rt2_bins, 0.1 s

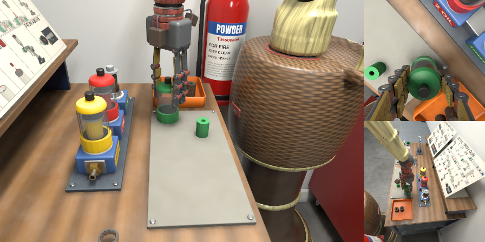R 440 82 942, 0 0 -100, 61 -79 0, 52. Camera 580 672 1242, -25 -81 -53, -96 27 3

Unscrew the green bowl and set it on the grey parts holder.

0 128 128 127 128 127 124 125
